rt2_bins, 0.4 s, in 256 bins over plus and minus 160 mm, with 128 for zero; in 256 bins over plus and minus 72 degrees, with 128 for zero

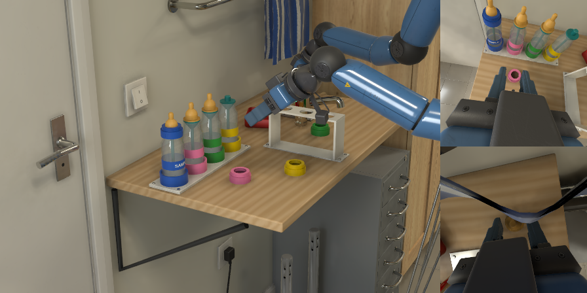R 523 -564 30, 47 -17 -87, -34 -94 0, 46. L 524 105 178, 72 -26 -64, -34 -94 0, 29. Base. Camera 260 1647 731, 20 -91 -37, -98 -21 -2

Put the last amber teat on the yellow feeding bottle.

0 131 127 123 128 128 128 179 128 128 128 128 128 128 176 128 128 128
